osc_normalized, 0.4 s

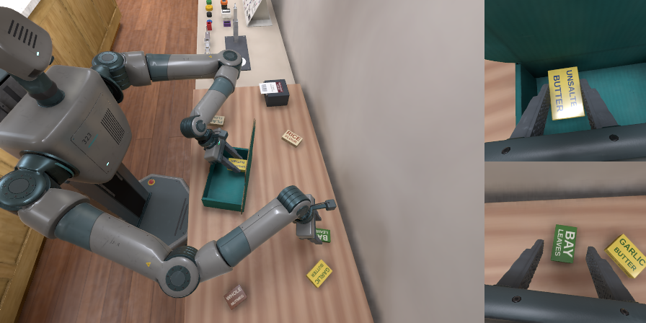R 871 -142 71, 50 0 -87, 1 -100 0, 70. L 552 82 64, 57 0 -82, 0 -100 0, 47. Base. Camera 637 -381 878, -7 51 -86, 99 15 0

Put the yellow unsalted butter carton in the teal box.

[0.000, 0.000, 0.000, 0.000, 0.000, 0.000, -0.09, 0.015, 0.010, -0.185, 0.000, 0.000, 0.000, 0.33, 0.000, 0.000, 0.000]
